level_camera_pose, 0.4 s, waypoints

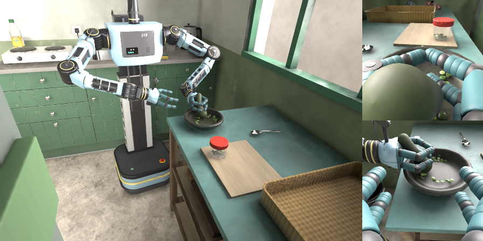R -38 477 1044, 89 32 31, 33 0 -94, 88, tips 19 -52 132, 19 52 131, -19 53 131, -19 -52 131. L 129 538 1081, 40 9 -91, -92 1 -40, 0, tips 19 9 125, 19 -3 122, -19 -16 128, -19 11 127. Base. Camera 633, 1 50 87, 100 -2 0
R490619511589532531533500406088t500500500i500500500m500500500r500500500 L532634520540509409408501460000t500500500i500500500m500500500r500500500 B500500500

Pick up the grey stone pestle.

R491619511t500501500 L532635521540511409408501460000t500497498i500504497m500512494r500485492
